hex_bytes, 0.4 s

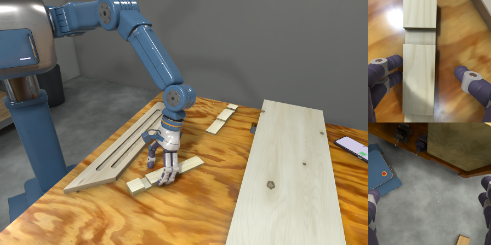R -700 322 296, 40 92 -1, 10 -6 -99, 126, tips 0 -75 146, 12 74 147, -12 74 147. L -62 513 537, -26 94 -22, -54 5 84, 67, tips 0 41 145, 12 -42 147, -12 -43 146. Camera 532, 2 53 85, 100 -4 0

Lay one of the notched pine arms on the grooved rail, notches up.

8008008008008008000008008008008008008008008008008028087EF800800800C0A80073F8028008BC8028008A8801
